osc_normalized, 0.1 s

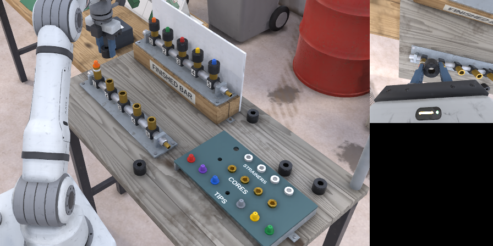R 477 507 165, -1 0 -100, 38 -93 0, 37. Base. Camera -29 -668 1048, 41 59 -70, 82 -58 -1

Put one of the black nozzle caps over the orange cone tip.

[-0.059, 0.038, 0.000, 0.005, -0.005, 0.147, 0.50, 0.000, 0.000, 0.000]
